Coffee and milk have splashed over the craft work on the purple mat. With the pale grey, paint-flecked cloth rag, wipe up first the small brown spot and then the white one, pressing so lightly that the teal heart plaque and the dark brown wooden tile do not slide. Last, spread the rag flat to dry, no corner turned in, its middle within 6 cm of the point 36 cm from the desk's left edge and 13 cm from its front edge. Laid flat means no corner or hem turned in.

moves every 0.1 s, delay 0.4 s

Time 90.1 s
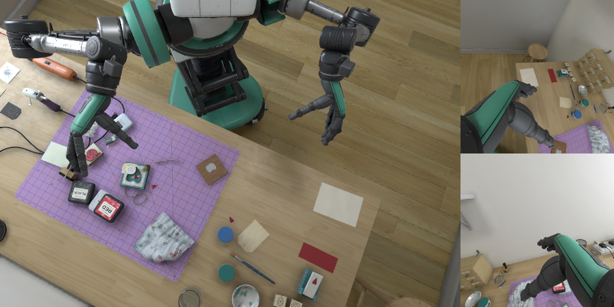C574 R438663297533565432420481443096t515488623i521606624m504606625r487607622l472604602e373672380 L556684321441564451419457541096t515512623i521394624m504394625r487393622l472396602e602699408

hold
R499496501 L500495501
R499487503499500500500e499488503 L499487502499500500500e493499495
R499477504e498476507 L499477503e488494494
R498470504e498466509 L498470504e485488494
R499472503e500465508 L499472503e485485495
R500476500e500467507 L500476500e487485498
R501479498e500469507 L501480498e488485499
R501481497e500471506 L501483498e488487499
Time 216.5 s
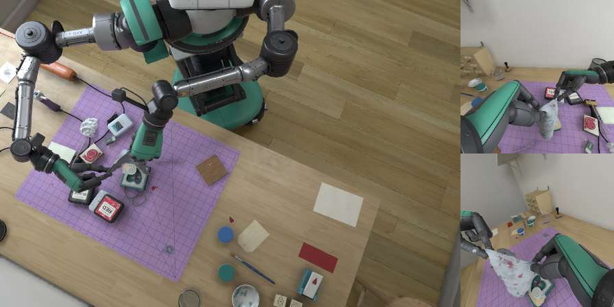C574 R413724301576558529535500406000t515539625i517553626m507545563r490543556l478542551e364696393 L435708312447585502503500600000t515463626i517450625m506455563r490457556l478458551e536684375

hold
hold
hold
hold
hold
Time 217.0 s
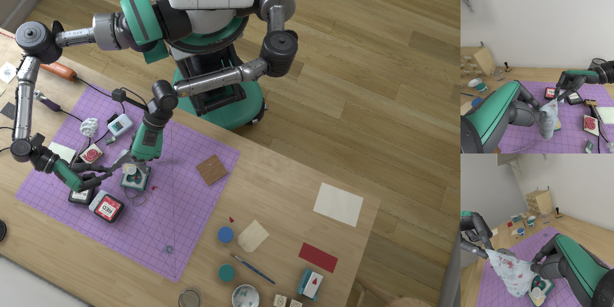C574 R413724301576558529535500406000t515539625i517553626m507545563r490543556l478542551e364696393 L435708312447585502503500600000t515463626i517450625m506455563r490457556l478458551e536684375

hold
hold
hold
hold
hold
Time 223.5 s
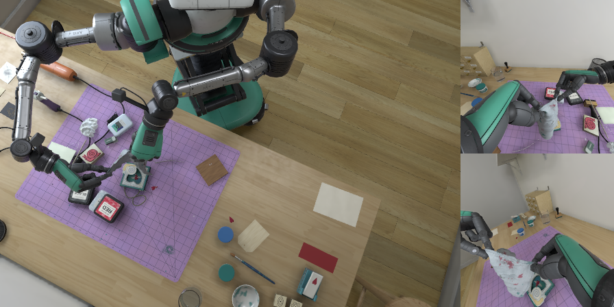C574 R413724301576558529535500406000t514539625i517553626m507545563r490543556l478542551e364696393 L435708312447585502503500600000t515463626i517450625m506455563r490457556l478458551e536684375

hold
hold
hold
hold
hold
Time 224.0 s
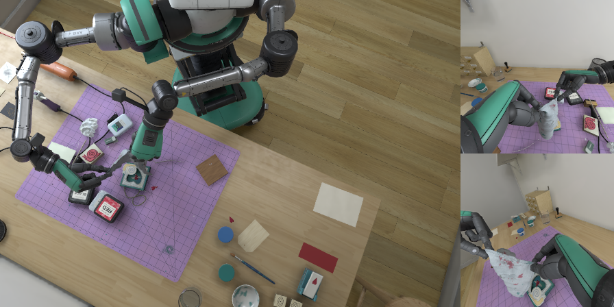C574 R413724301576558529535500406000t514539625i517553626m507545563r490543556l478542551e364696393 L435708312447585502503500600000t515463626i517450625m506455563r490457556l478458551e536684375

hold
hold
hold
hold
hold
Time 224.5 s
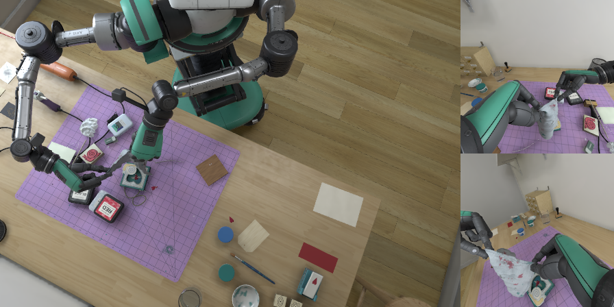C574 R413724301576558529535500406000t514539625i517553626m507545563r490543556l478542551e364696393 L435708312447585502503500600000t515463626i517450625m506455563r490457556l478458551e536684375

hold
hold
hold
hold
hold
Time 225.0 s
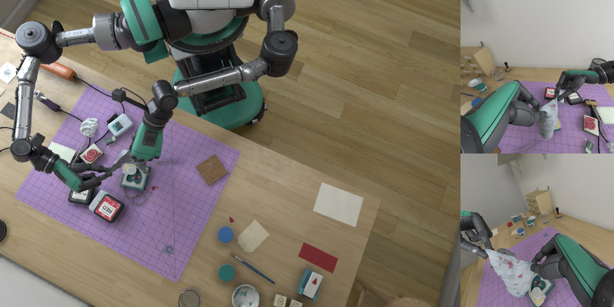C574 R413724301576558529535500406000t514539625i517553626m507545563r490543556l478542551e364696393 L435708312447585502503500600000t515463626i517450625m506455563r490457556l478458551e536684375

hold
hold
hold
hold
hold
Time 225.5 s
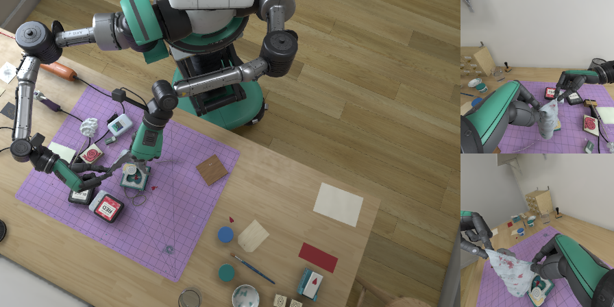C574 R413724301576558529535500406000t514539625i517553626m507545563r490543556l478542551e364696393 L435708312447585502503500600000t515463626i517450625m506455563r490457556l478458551e536684375

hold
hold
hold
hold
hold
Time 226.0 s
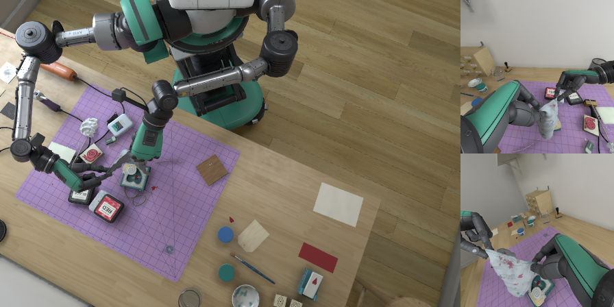C574 R413724301576558529535500406000t514539625i517553626m507545563r490543556l478542551e364696393 L435708312447585502503500600000t515463626i517450625m506455563r490457556l478458551e536684375

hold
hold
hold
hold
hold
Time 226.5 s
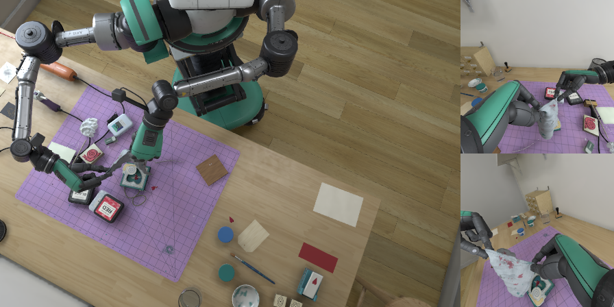C574 R413724301576558529535500406000t514539625i517553626m507545563r490543556l478542551e364696393 L435708312447585502503500600000t515463626i517450625m506455563r490457556l478458551e536684375

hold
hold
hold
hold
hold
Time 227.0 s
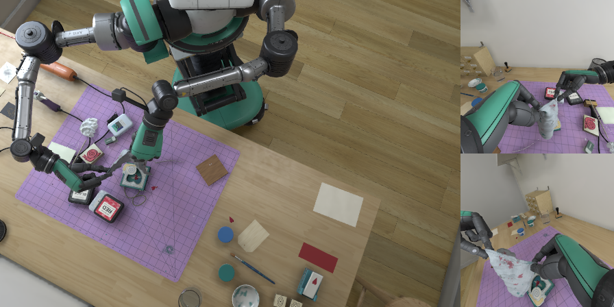C574 R413724301576558529535500406000t514539625i517553626m507545563r490543556l478542551e364696393 L435708312447585502503500600000t515463626i517450625m506455563r490457556l478458551e536684375

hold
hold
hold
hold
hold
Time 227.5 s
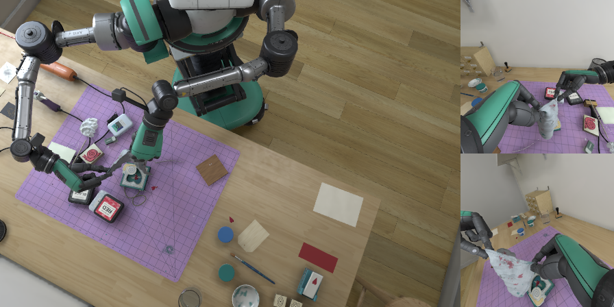C574 R413724301576558529535500406000t514539625i517553626m507545563r490543556l478542551e364696393 L435708312447585502503500600000t515463626i517450625m506455563r490457556l478458551e536684375

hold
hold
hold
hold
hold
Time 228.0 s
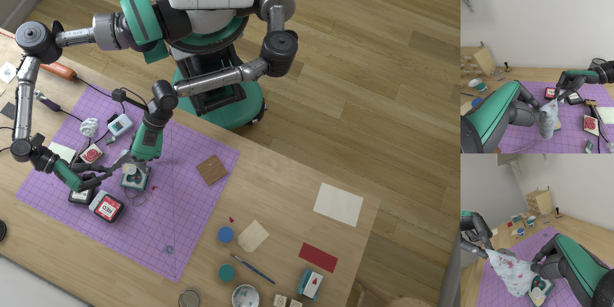C574 R413724301576558529535500406000t514539625i517553626m507545563r490543556l478542551e364696393 L435708312447585502503500600000t515463626i517450625m506455563r490457556l478458551e536684375

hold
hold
R503495501499501503500 L508503502500499504500e514498500
R506489502498502508500 L516509503500498508500e528497501
R510483502497504512500 L523518503500497512500e538502502
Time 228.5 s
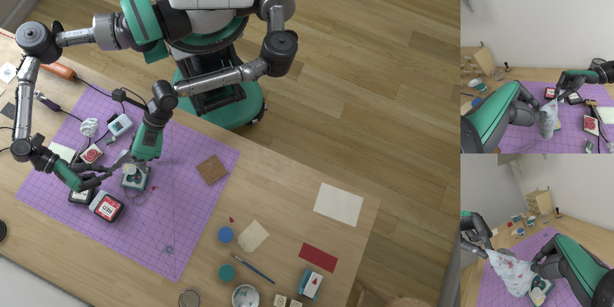C574 R413724301576558529535500406000t514539625i517553626m507545563r490543556l478542551e364696393 L435708312447585502503500600000t515463626i517450625m506455563r490457556l478458551e536684375

R512479502496505514500 L524525503500496514500e540512503
R512479503495505515500 L518532501500496515500
R512479503495505515500 L510534497500497515500
R511480503496505514500 L501531494500497514500
R511481502496505513500 L496523493500497513500
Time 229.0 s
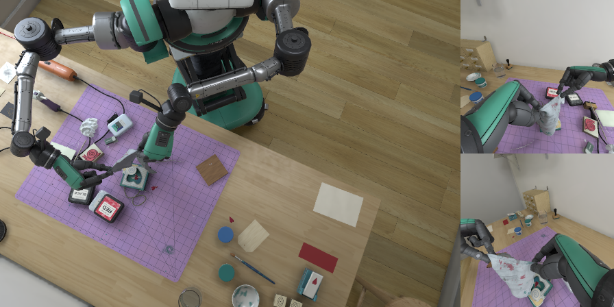C574 R416718301568569523530501405000t514539625i517553626m507545563r490543556l478542551e363694396 L442714313435576499499500600000t515463626i517451625m506455563r490457556l478458551e550685375

R509485502497503510500 L495514495500497510500
R506490502498502507500 L496507496500498507500
R503495501
hold
L500500500
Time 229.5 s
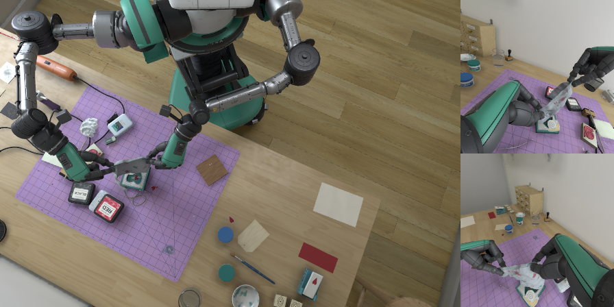C574 R421710302551585512522500403000t514539625i517553626m507545563r490543556l478542551e363690398 L443727310419559495493499600000t515463626i517451625m506455563r490457556l478458551e556702376

hold
hold
hold
hold
hold
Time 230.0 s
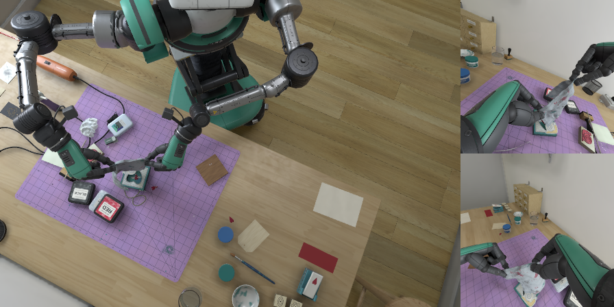C574 R421709302549586511522500402000t514539625i517553626m507545563r490543556l478542551e363690397 L442728309418556494493499600000t514463626i517451625m506455563r490457556l478458551e555704376

hold
hold
hold
hold
hold
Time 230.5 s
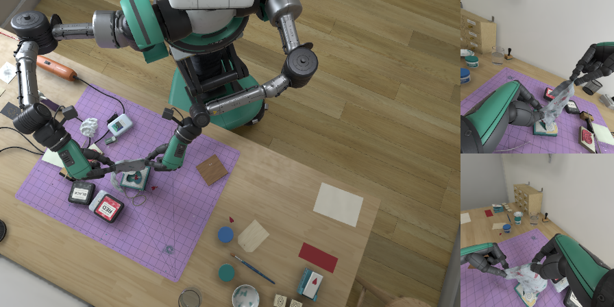C574 R421709302549586511522500402000t514539625i517553626m507545563r490543556l478542551e363690397 L442728309418556494493499600000t514463626i517451625m506455563r490457556l478458551e555704376

hold
R505504499 L505503499e504499501
R509508497 L509507497e506501502
R508510497 L508510497e505504502
R504510499 L504510498e502506501
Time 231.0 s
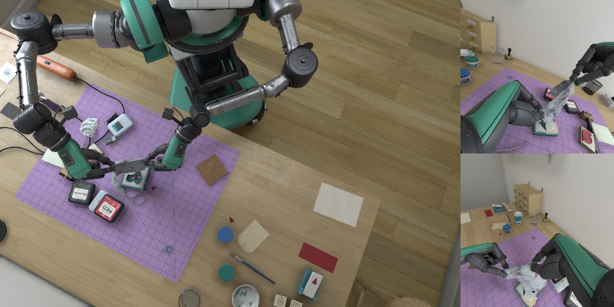C574 R421709302549586511522500402000t514539625i517553626m507545563r490543556l478542551e363690397 L442728309418556494493499600000t514463626i517451625m506455563r490457556l478458551e555704376

R502509499 L501509499e500506500
R502507498 L502507498e501504500
R503503496 L503504496e500501500
R503501495 L504501495e500499500
R501499498 L501499498e500499500
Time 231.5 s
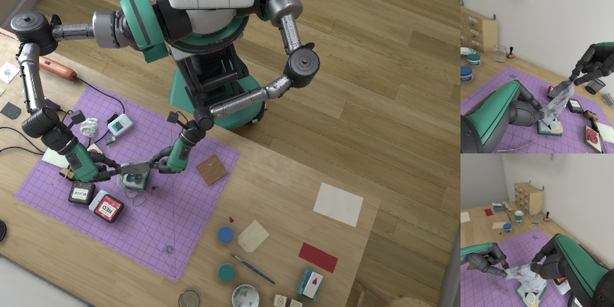C574 R424713301549586511522500402000t514539625i517553626m507545563r490543556l478542551e364690397 L445733308418556494493499600000t514463626i517451625m506455563r490457556l478458551e557705376

R499500502 L499500502
R498499505 L498500505499500500500
R498498506 L498498506
R500493505 L500493505
R503488503 L503488503
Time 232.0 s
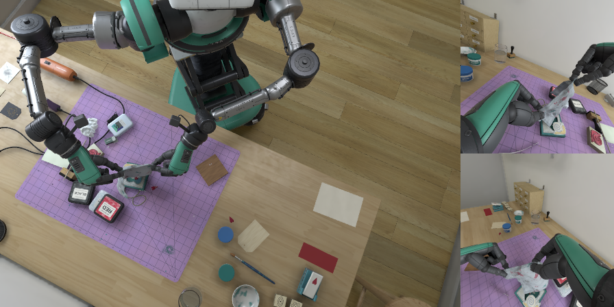C574 R425714300549586511522500402000t514539625i517553626m507545563r490543556l478542551e364690395 L446734307418556494493499600000t514463626i517451625m506455563r490457556l478458551e557706376

R509484502 L509484502e509487502
R514483503 L515482503e514485504
R515484504 L515484503e514488504
R512489503 L512489503e511493503
R506494501 L506495502
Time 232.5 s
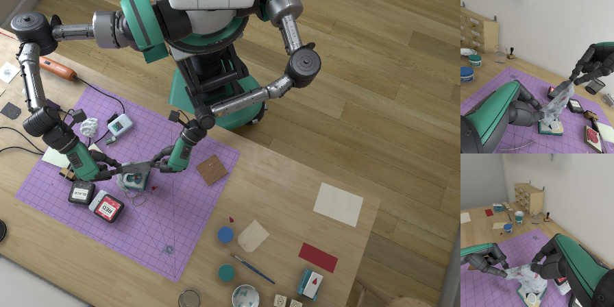C574 R426710302549586511522500402000t514539625i517553626m507545563r490543556l478542551e364690396 L447730309418556494493500600000t514463626i517451625m506455563r490457556l478458551e559704377

R502497500
hold
R500500501
hold
hold
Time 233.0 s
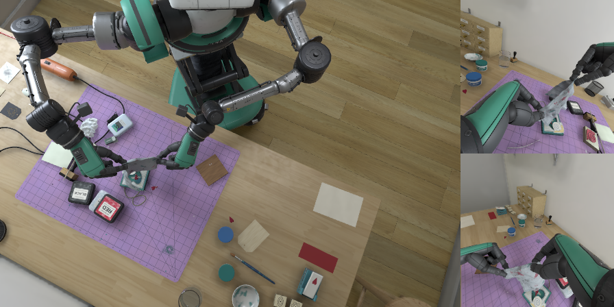C574 R431705303549587511522500402000t514539625i517553626m507545563r490543556l478542551e364690393 L452725310417556494492500600000t514463626i517451625m506455563r490457556l478458551e564700378

hold
hold
hold
hold
hold
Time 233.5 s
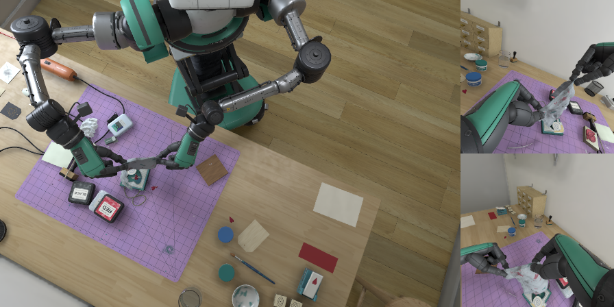C574 R431706303549586511522500402000t514539625i517553626m507545563r490543556l478542551e364690394 L452725310417556494493500600000t514463626i517451625m506455563r490457556l478458551e564700378

hold
hold
hold
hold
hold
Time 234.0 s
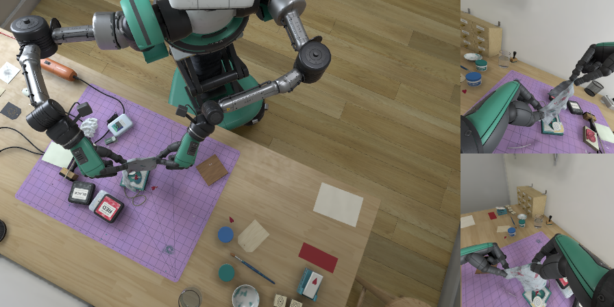C574 R431706303549586511522500402000t514539625i517553626m507545563r490543556l478542551e364690394 L452725310417556494493500600000t514463626i517451625m506455563r490457556l478458551e564700378

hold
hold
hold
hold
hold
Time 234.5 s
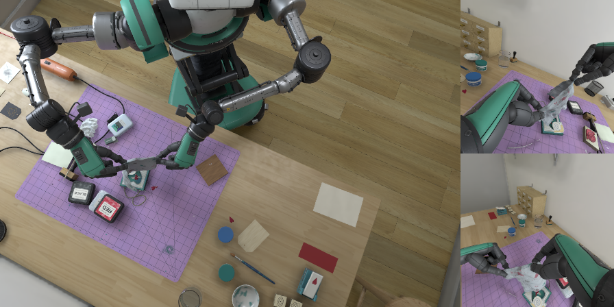C574 R431706303549586511522500402000t514539625i517553626m507545563r490543556l478542551e364690394 L452725310417556494493500600000t514463626i517451625m506455563r490457556l478458551e564700378

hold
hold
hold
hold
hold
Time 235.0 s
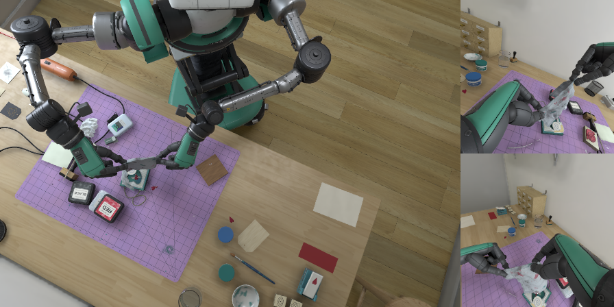C574 R431706303549586511522500402000t514539625i517553626m507545563r490543556l478542551e364690394 L452725310417556494493500600000t514463626i517451625m506455563r490457556l478458551e564700378

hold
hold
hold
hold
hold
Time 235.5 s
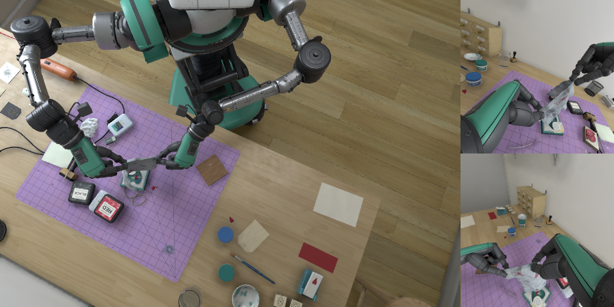C574 R431706303549586511522500402000t514539625i517553626m507545563r490543556l478542551e364690394 L452725310417556494493500600000t514463626i517451625m506455563r490457556l478458551e564700378

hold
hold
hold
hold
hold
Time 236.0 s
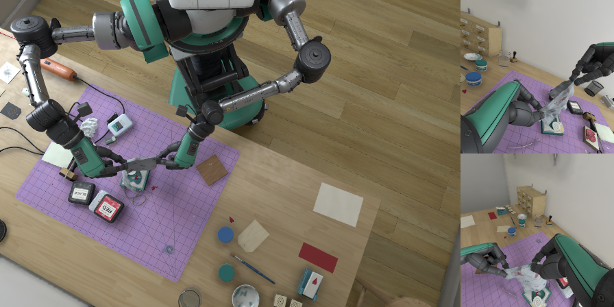C574 R431706303549586511522500402000t514539625i517553626m507545563r490543556l478542551e364690394 L452725310417556494493500600000t514463626i517451625m506455563r490457556l478458551e564700378

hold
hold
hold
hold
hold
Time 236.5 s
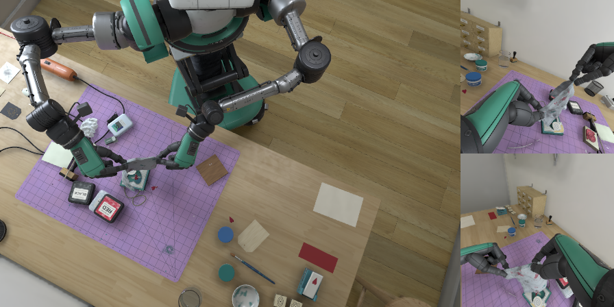C574 R431706303549586511522500402000t514539625i517553626m507545563r490543556l478542551e364690394 L452725310417556494493500600000t514463626i517451625m506455563r490457556l478458551e564700378

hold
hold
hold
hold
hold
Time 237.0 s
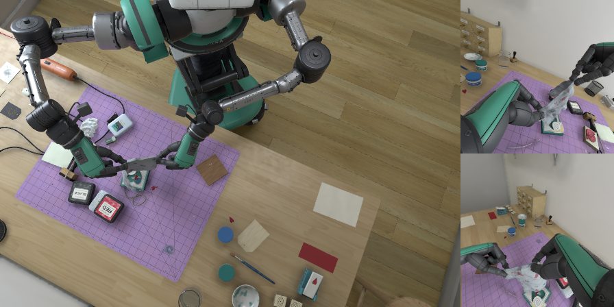C574 R431706303549586511522500402000t514539625i517553626m507545563r490543556l478542551e364690394 L452725310417556494493500600000t514463626i517451625m506455563r490457556l478458551e564700378

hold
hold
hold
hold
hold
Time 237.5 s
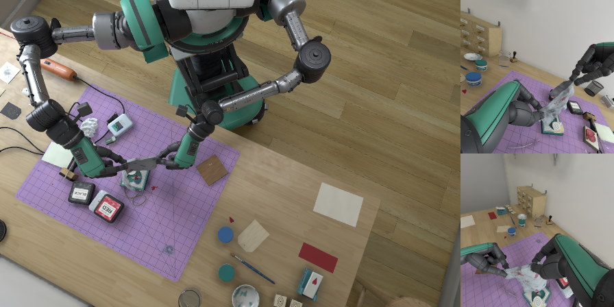C574 R431706303549586511522500402000t514539625i517553626m507545563r490543556l478542551e364690394 L452725310417556494493500600000t514463626i517451625m506455563r490457556l478458551e564700378

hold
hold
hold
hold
R499500500 L499500500
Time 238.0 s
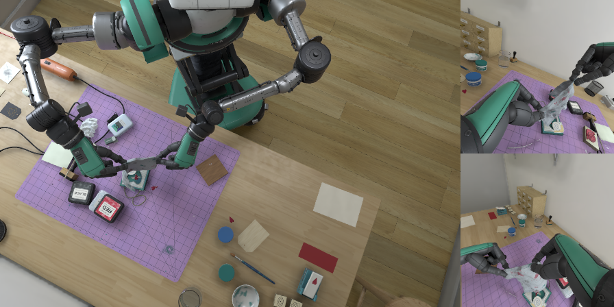C574 R431706303549586511522500402000t514539625i517553626m507545563r490543556l478542551e364690394 L452725310417556494493500600000t514463626i517451625m506455563r490457556l478458551e564700378

R494504497 L494504497
R488509495 L488509495
R485512494 L485512494
R486512495 L487512495
R492511497 L492511497
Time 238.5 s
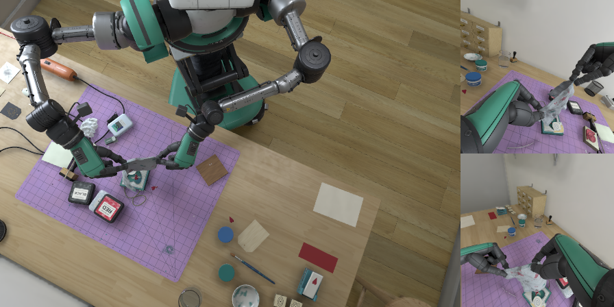C574 R430706303549586511522500402000t514539625i517553626m507545563r490543556l478542551e364690394 L451725309417556494493500600000t514463626i517451625m506455563r490457556l478458551e563701378

R497510499 L497510499
R500509500 L500509500
R500508500 L500508500e499503500
R500505500
hold
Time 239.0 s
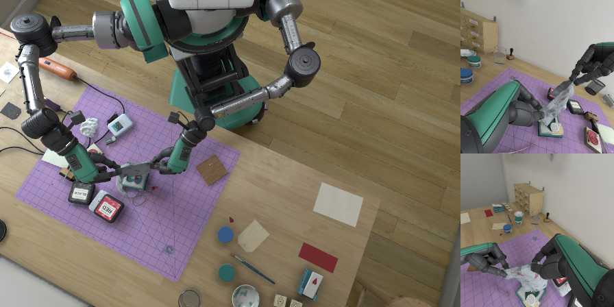C574 R425712300549586511522500402000t514539625i517553626m507545563r490543556l478542551e364690395 L446732307418556494493500600000t514463626i517451625m506455563r490457556l478458551e557705376

L500500501
hold
hold
hold
hold
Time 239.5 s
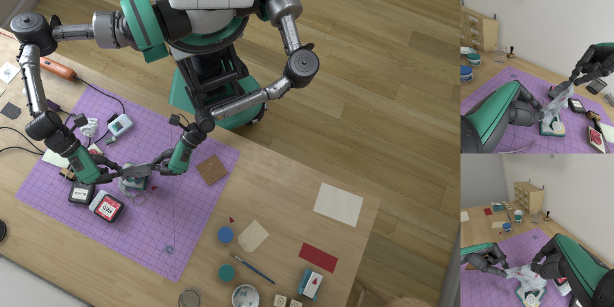C574 R425715300549586511522500402000t514539625i517553626m507545563r490543556l478542551e364689396 L446734307417556494493500600000t514463626i517451625m506455563r490457556l478458551e557706376

hold
hold
hold
hold
hold
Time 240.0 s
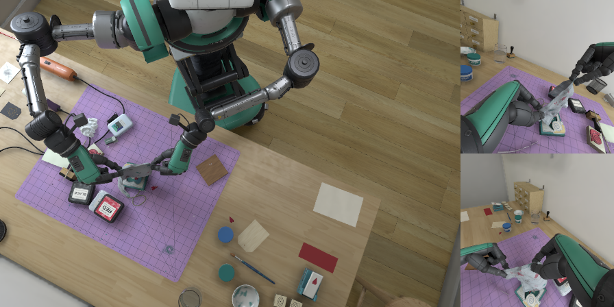C574 R425715300549586511522500402000t514539625i517553626m507545563r490543556l478542551e364689396 L446734307418556494493500600000t514463626i517451625m506455563r490457556l478458551e557706376

hold
hold
hold
R497496501 L497496500
R494493501 L494493501
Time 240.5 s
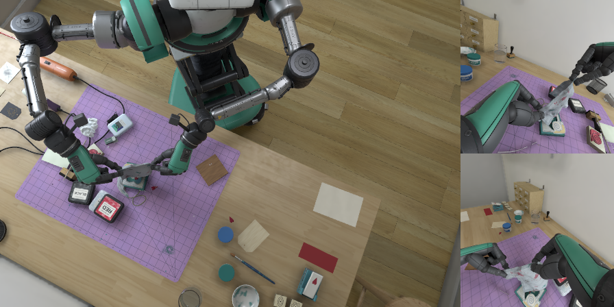C574 R425715300549586511522500402000t514539625i517553626m507545563r490543556l478542551e364689396 L446734307418556494493500600000t514463626i517451625m506455563r490457556l478458551e557706376

R492494501 L492494501
R492499501 L492498501
R494504501 L495503500
R497506500 L497506500
R500507500 L499508500
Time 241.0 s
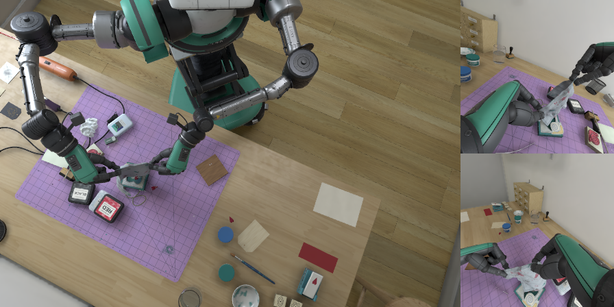C574 R423713300549586511522500402000t514539625i517553626m507545563r490543556l478542551e364689396 L444732307418556494493500600000t514463626i517451625m506455563r490457556l478458551e556705376

R500507500 L500507501
hold
L501501500
R501499501
hold
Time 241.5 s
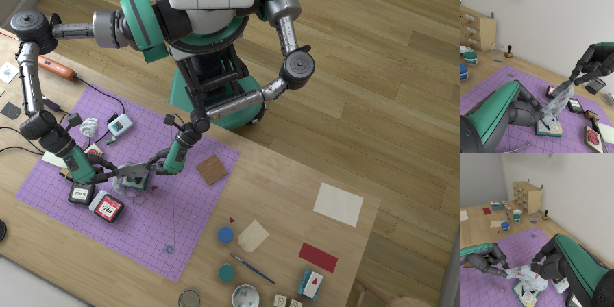C574 R421716301549586511522500402000t514539625i517553626m507545563r490543556l478542551e363689397 L442735307417556494493500600000t514463626i517451625m506455563r490457556l478458551e554708376

hold
hold
hold
hold
hold
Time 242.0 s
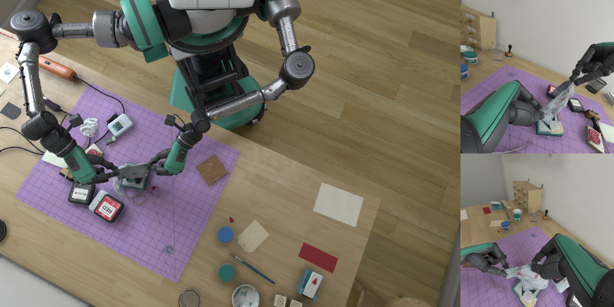C574 R421716301549586511522500402000t514539625i517553626m507545563r490543556l478542551e363689398 L442736307418556494493500600000t514463626i517451625m506455563r490457556l478458551e554708376

hold
hold
hold
hold
hold
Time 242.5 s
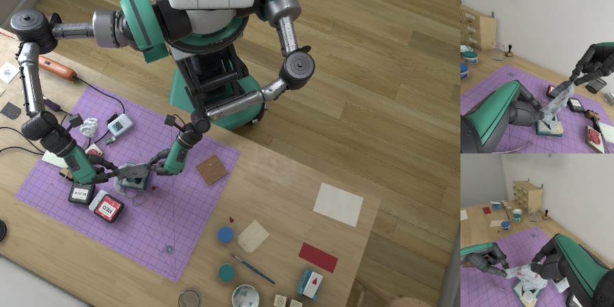C574 R421716301549586511522500402000t514539625i517553626m507545563r490543556l478542551e363689398 L442736307418556494493500600000t514463626i517451625m506455563r490457556l478458551e554708376

R501494499 L501494500
R501488499e500504494 L501488499e501490499
R502485498 L503484498e502486499
R503485497 L504485497
R505489496 L505489496
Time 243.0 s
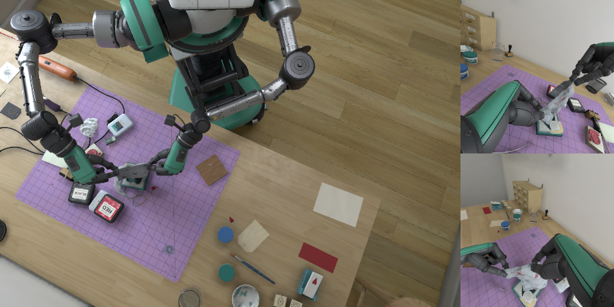C574 R421715301549586511522500402000t514539625i517553626m507545563r490543556l478542551e363689397 L443735307418556494493500600000t514463626i517451625m506455563r490457556l478458551e554707376

R506494496 L506494495
R504498497
hold
R500499500
L500499500
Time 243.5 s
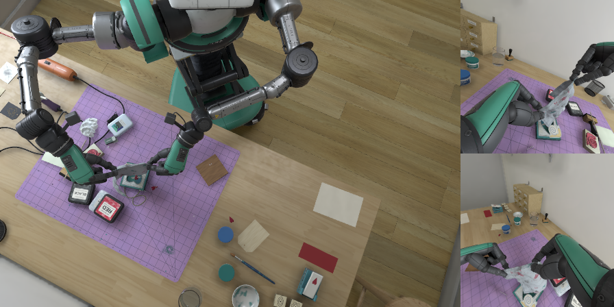C574 R423709299549586511522500402000t514539625i517553626m507545563r490543556l478542551e364690393 L445729306418556494493500600000t514463626i517451625m506455563r490457556l478458551e556702376

hold
hold
hold
hold
hold
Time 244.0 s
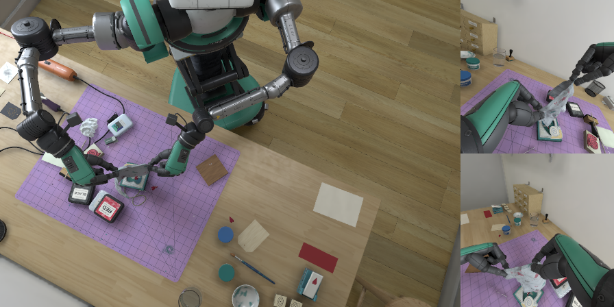C574 R424709298549586511522500402000t514539625i517553626m507545563r490543556l478542551e364691393 L445729305417556494493500600000t514463626i517451625m506455563r490457556l478458551e556702376

hold
hold
hold
hold
hold
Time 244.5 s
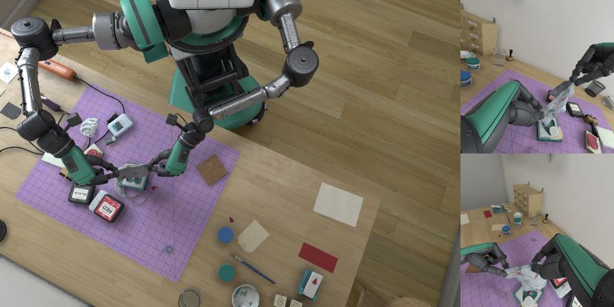C574 R424709298549586511522500402000t514539625i517553626m507545563r490543556l478542551e364691393 L445729305417556494493500600000t514463626i517451625m506455563r490457556l478458551e556702376

hold
hold
hold
hold
hold
